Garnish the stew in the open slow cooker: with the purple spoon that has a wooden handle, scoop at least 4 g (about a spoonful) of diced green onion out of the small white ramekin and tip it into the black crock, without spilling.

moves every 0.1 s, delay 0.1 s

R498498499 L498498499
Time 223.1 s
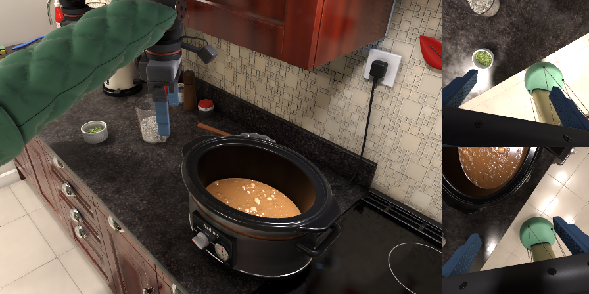C534 R475598410500600500495500400110e410562303 L404607506500600500495500400110e291559561

hold
R498497499 L499499499
R499495498e503501508 Le508498501
R499493498e503499508
R499492498e503497508 Le507496502
R498491499e503496508 Le508496503
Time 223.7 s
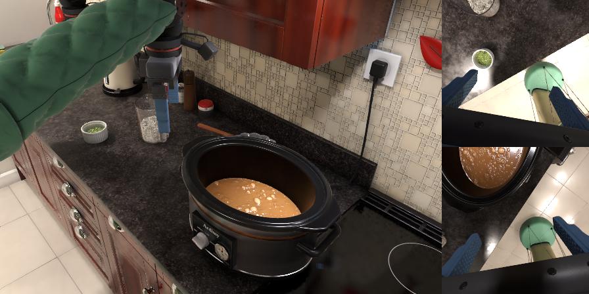C534 R475596410500600500495500400110e410561303 L405607506500600500495500400110e291558562

R498488499e503494509 Le508495503
R498487499e503493509 Le508494503
R499486499e503492508 Le508493503
R499484499e503490508 L498499499e508492504
R499483498e503488508 Le509491504
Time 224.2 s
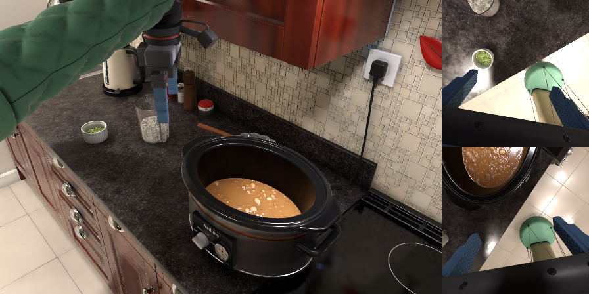C534 R475590410500600500495500400110e409556303 L404608506500600500495500400110e291555563

R498482498e503488508 Le509491504
R498481499e503486509 Le509490504
R498479499e503485509 Le510490505
R498478499e503484509 Le510489505
R499477499e503483509 Le510488505
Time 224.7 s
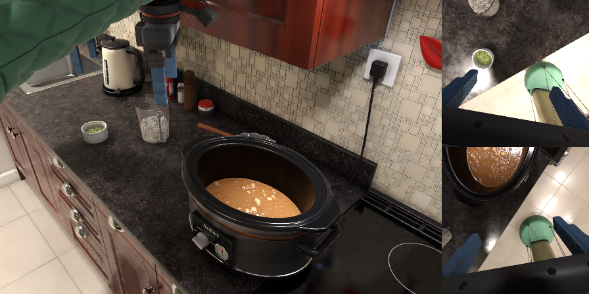C534 R475581410500600500495500400110e410546303 L404608506500600500495500400110e292550565

R499477498e503483509 Le510488505
R498476498e503482509 Le510488505
R498476498e503482509 Le511489505
R498475499e503481510 Le511488505
R499475499e503481510 Le511488505
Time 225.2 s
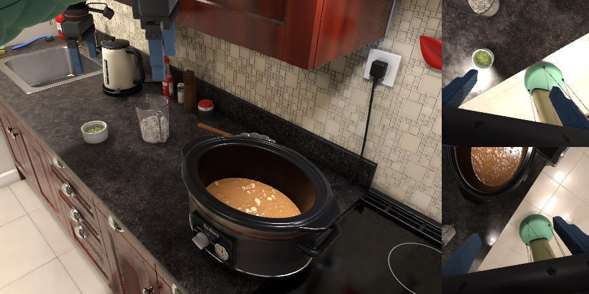C534 R475569410500600500495500400110e410535302 L404608506500600500495500400110e293542566

R498474499e503481510 Le511488505
R498474498e503481510 Le512489505
R498474498e503481510 Le512490505
R499475498e503482510 Le512490505
R499474499e503481510 Le512490505
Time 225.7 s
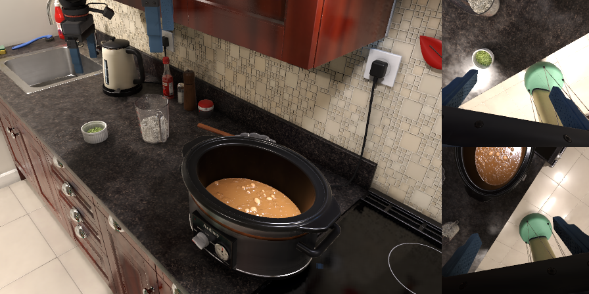C534 R475556410500600500495500400110e409522302 L404608506500600500495500400110e295533568

R498476499e503482510 Le512491505
R498476499e503482510 Le512492505
R498476498e503482510 Le512493505
R498477498e503483510 Le512494505
R498478498e503484510 Le512496505
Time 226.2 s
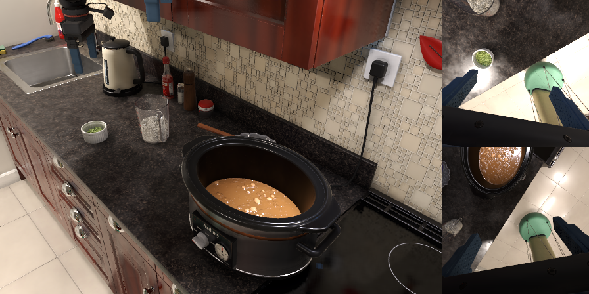C534 R475544410500600500495500400110e409510303 L404608506500600500495500400110e298525569

R498479499e503485510 Le512497505
R499480499e504485510 Le512497505
R499481499e504485510 L498497499e512497505
R498482498e504487510 Le511499505
R498484498e503490510 Le510503505
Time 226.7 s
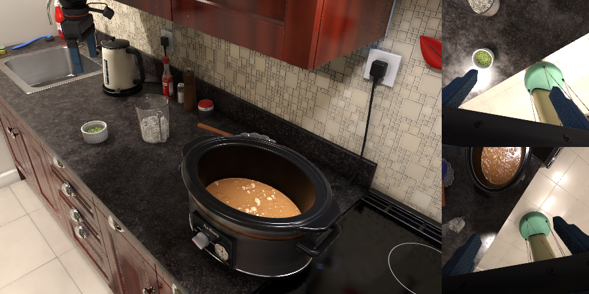C534 R475534410500600500495500400110e409500302 L404608506500600500495500400110e301518570

R498485498e503492510 Le509505505
R498487499e503493511 Le509505504
R498488499e503495511 Le509506504
R498489498e504496511 Le508507504
R498491498e504498511
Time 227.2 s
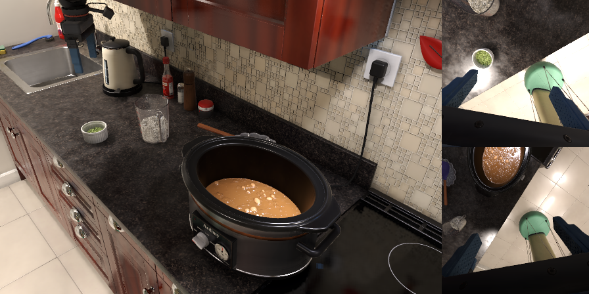C534 R475529410500600500495500400110e409493302 L404608506500600500495500400110e302514571

R498493498e503499511
R498495499e503501511
hold
hold
hold
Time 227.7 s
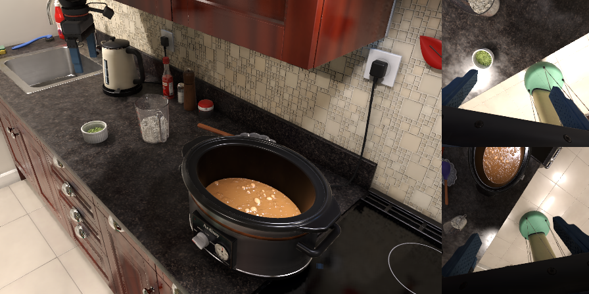C534 R475526410500600500495500400110e409490302 L404608506500600500495500400110e303513571

hold
L509507501500501497500
L521517504500502494491
L532527507500504492500
L539531509500505491482
R499499499 L543534510499505490500
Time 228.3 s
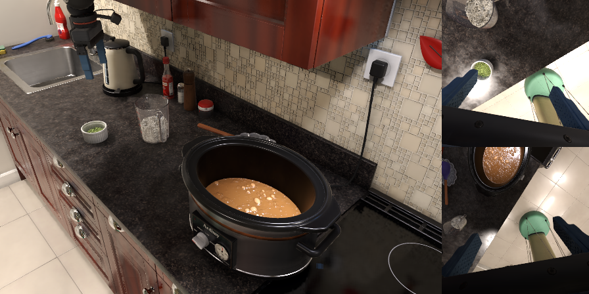C534 R475526410500600500495500400110e409490302 L413614507507600499492500400104e307524574

R498498498 L544534510499504489491
L544532510500504489500
L543530510500505490491
L545529510499505490500
L545528511499505491491
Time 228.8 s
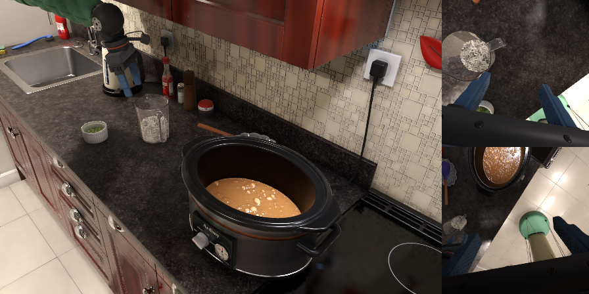C534 R475526411500600500495500400110e409490302 L437633513523597496483500401074e313566574

L548526512499505491500
L549525513499505491495
L550522514499506491500
L550520516499506492500
L550517516499506493500
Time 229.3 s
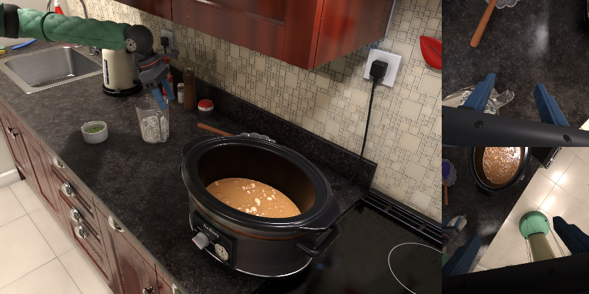C534 R475526410500600500495500400110e409490302 L463648519536593489474499404060e322595566

L550516516499506493500
R498498498 L549515515499505494500
L550515516499505494500
L550517516499506494500
L546520516499505495500
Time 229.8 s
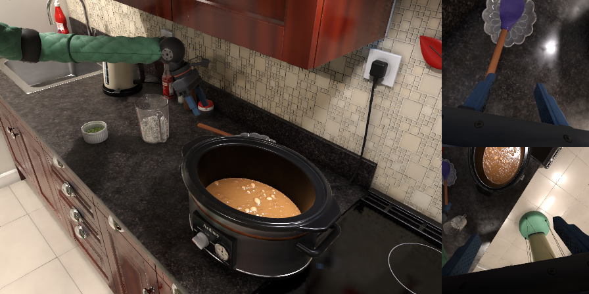C534 R475526410500600500495500400110e409490302 L489658527544588482464499407060e339611553

L534521512500503496500
L521520507500502497500
L508512503
hold
hold
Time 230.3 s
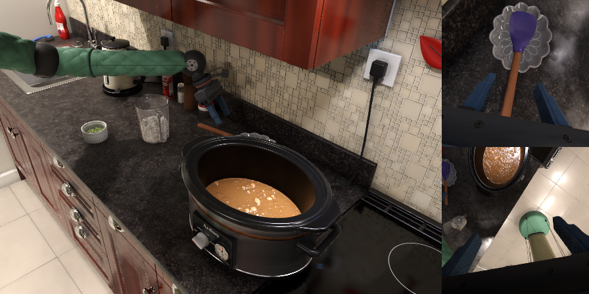C534 R475526410500600500495500400110e409490302 L506669532547585478458499409060e351618543

hold
hold
L500498499
L500497499
L499496499
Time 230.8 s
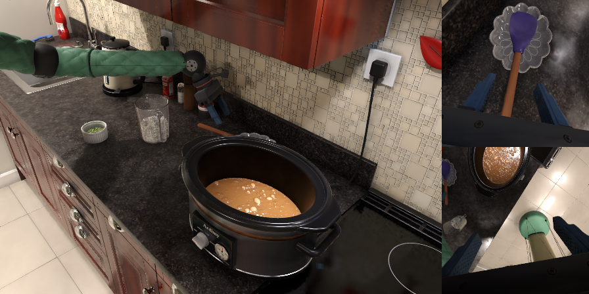C534 R475526410500600500495500400110e409490302 L506669532547585478458500409060e351618543

hold
hold
hold
hold
L497507499
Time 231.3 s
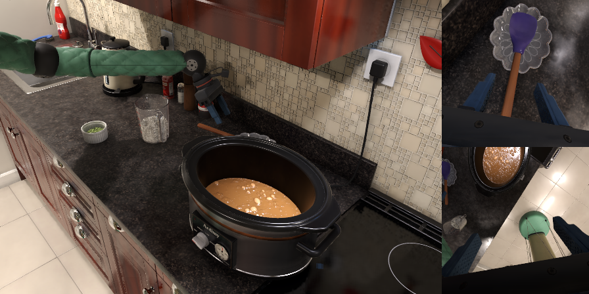C534 R475526410500600500495500400110e409490302 L506669532547585478458500409060e351618543

L495517500
L494524501
L494525501
L494524501
L495521501
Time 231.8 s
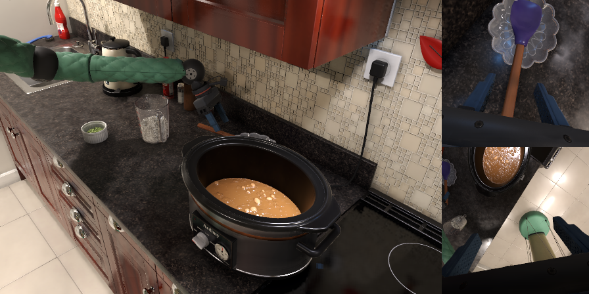C534 R475526410500600500495500400110e409490302 L504678533547585478458500409060e350621541

L497516500
L497512499
L498506499
hold
hold
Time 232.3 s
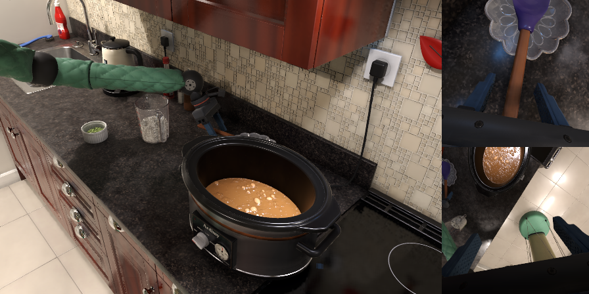C534 R475526410500600500495500400110e409490302 L503687533547585478458500409060e350625539

L498497500500500500460
L498497500500500500460
L498498500501500500460
L499498499501500500467
hold
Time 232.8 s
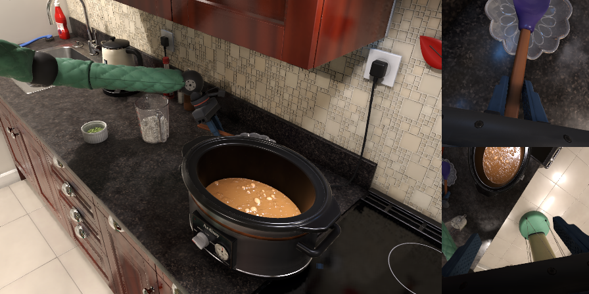C534 R475526410500600500495500400110e409490302 L503687533547585478458500409019e350624540

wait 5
L498498499
hold
hold
L497485496
L495471493
L490458489500498501500
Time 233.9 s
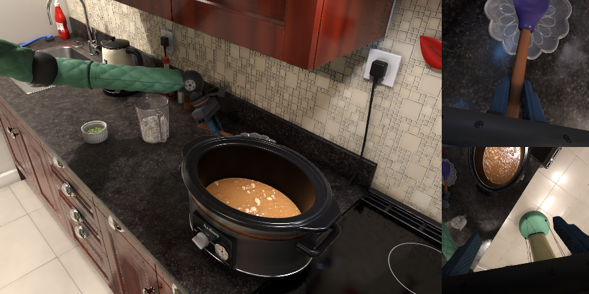C534 R475526410500600500495500400110e409490302 L502686533547586478458500409019e349624540

L482453484501497503500
L474453480501497504500
L468456478501497504500e488483516
L462460477501496504500
L459464478501496505500
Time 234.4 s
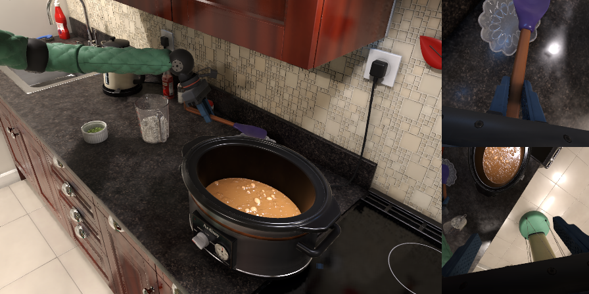C534 R475526410500600500495500400110e409490302 L492664525544588483462501407019e341615550

L457467478501496505500
L456469479501495505500
L452471479501495506500
L450472480501495506500
L450475483501495505500
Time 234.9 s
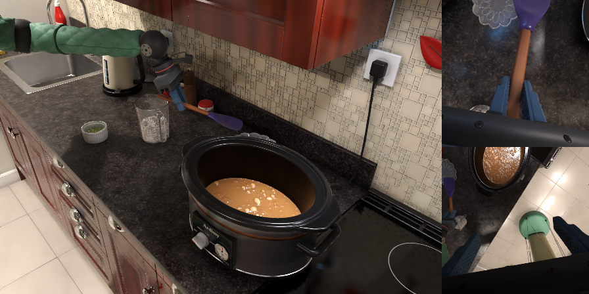C534 R475526410500600500495500400110e409490302 L470648514537592489471501404019e329602561

L447475485501495505500
L445477487500495506500
L446480490500495506500
L451483494500495505500
L457487496500496504500
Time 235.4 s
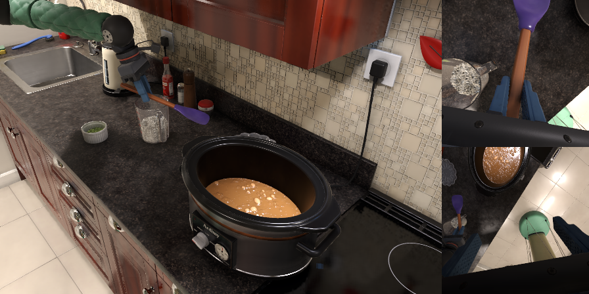C534 R475526410500600500495500400110e409490302 L446637508530595494479500402019e315579572

L461488497500497504500
L463490498500497504500e497429503
L465491500500496503500e496438499
L464490501500496503500e492452497
L458490502500496504500e488454495
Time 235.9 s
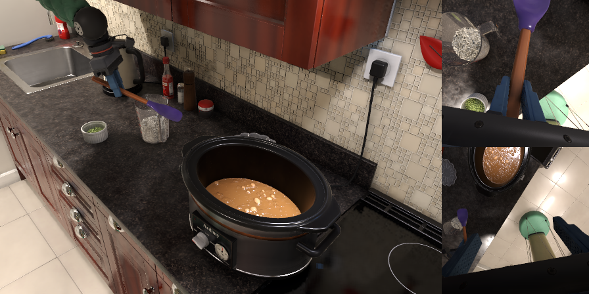C534 R475526410500600500495500400110e409491302 L424632507524597497486500401019e310538575

L451491504500495505500e488447491
L445492507500495507500
L442493510501494508500
L443496512500494508500
L442498514500494509500
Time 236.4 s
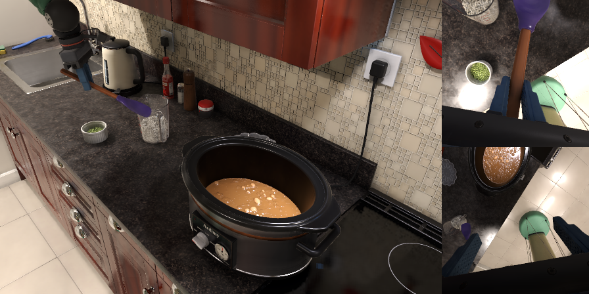C534 R475526411500600500495500400110e409490302 L401628510515599499494500400019e301504569

L442499518500493510500
L445502520500493511500
L446504522499493511500
L448507524499494511500
L451510526499494512500
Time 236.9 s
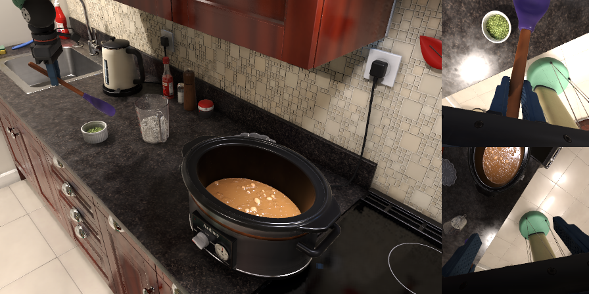C534 R475526410500600500495500400110e410490302 L370629521497600499507499400019e292483559

L457513525499494512500
L465516521498495511500
L478516515499497508500
L489513508500499505500
hold
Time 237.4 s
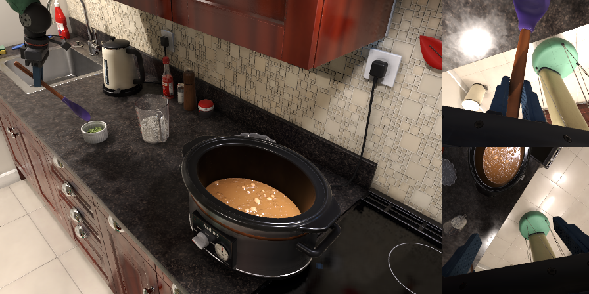C534 R475526410500600500495500400110e410490302 L350637533478597495517499401019e292480557

L498500499
hold
hold
hold
L505502498499500503500
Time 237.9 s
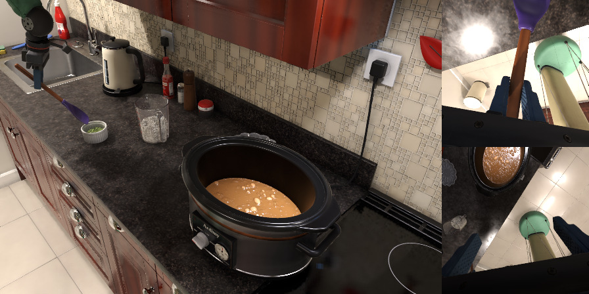C534 R475526410500600500495500400110e409490302 L350639534476597496517500401019e293481558

L511507497498500506500
L514513498498500506500
L512516500499500504500
L509518500
L506516499
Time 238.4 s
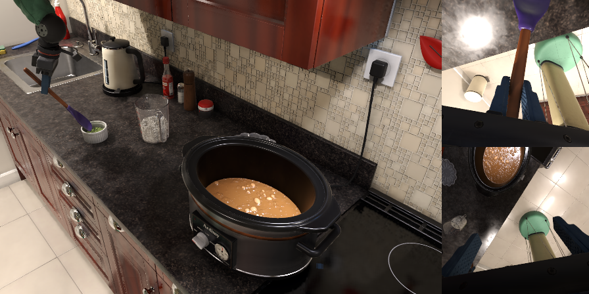C534 R475526411500600500495500400110e410491303 L355644534469595494517499401019e299491564

L504514499
L503512499501500497500
L500514499501500493500
L497516499502500490500
L494518499503500487500
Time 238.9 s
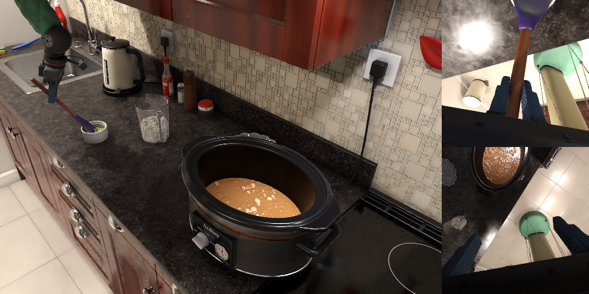C534 R475526410500600500495500400110e409490302 L358653534473596494517499401019e301498567

L492519499504500485500
L491517498503500485500
L491514497502500486500
L491511497502500487500
L491510496503500488500
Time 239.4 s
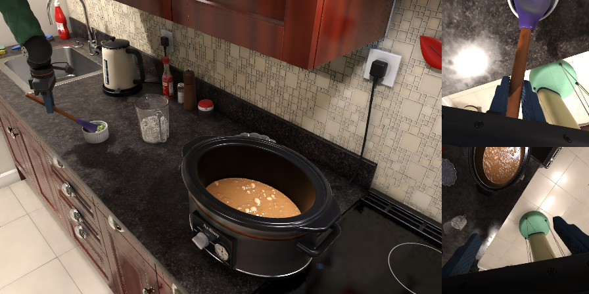C534 R475526410500600500495500400110e410490302 L354662534498600499516499401019e299498567

L491509497503500488500
L492508497503500489500
L492508498503500489500
L492509498502500489500
L492508498502500489500
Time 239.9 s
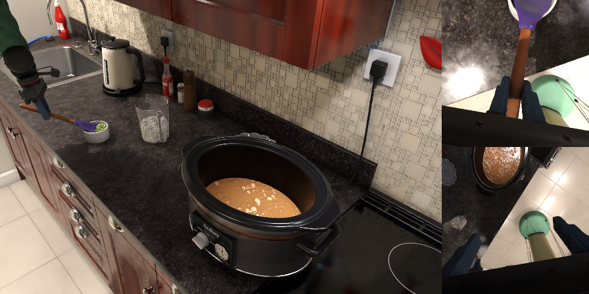C534 R475526410500600500495500400110e410490302 L351668533519598503517500401019e287505569

L492507497502500490500
L492505497502500491500
L492504497502500493500
L492502497501500495500
L491501497501500496500
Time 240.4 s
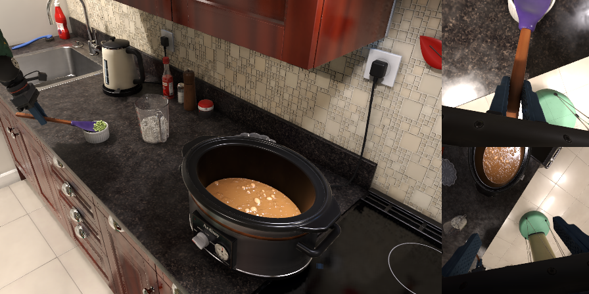C534 R475526410500600500495500400110e410491302 L347672532535594505516499401019e275514570

L491500498501500496500
L491501498501500495500
L491503498501500494500
L492505498502500492500
L494508499503500490500e486522501
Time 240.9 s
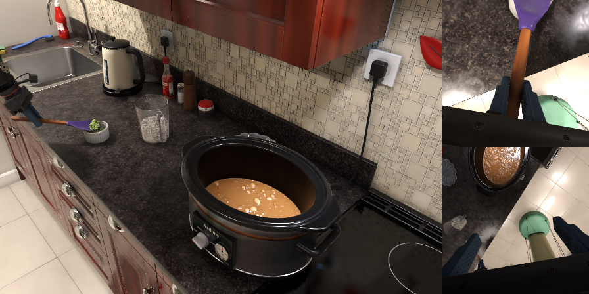C534 R475526410500600500495500400110e410491302 L343674531543590506516499401019e266518570

L495511499503500488500e490525502
L498511499502500486500e489527502
L501509499502500486500e493527502
L504506500503500485500e502524504
L507504500504500485500e513521507
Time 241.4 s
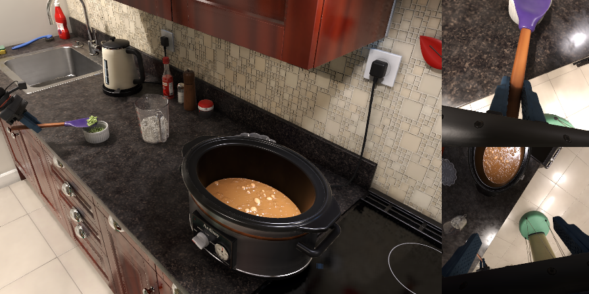C534 R475526410500600500495500400110e410491302 L342679531561578510516499401019e257530570

L509500501504500484500e518518508
L510497501503500485500e524513509
L510494501502500488500e524510507
L508493500502500492500e517506505
L503495500501500495500e510504503
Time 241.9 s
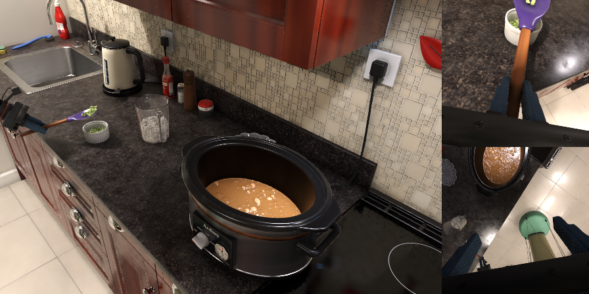C534 R475526410500600500495500400110e410491302 L347680532579560513516500401019e266537573

L500497499
hold
hold
hold
hold
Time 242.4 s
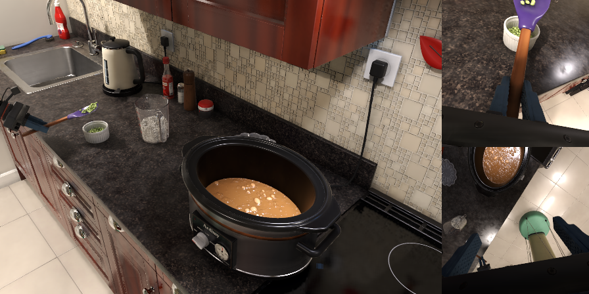C534 R475526410500600500495500400110e410491302 L348679532582556513516500401019e267538573

hold
L499498499
L499496499
L500491498e502496500
L503485496501501500500e500492499
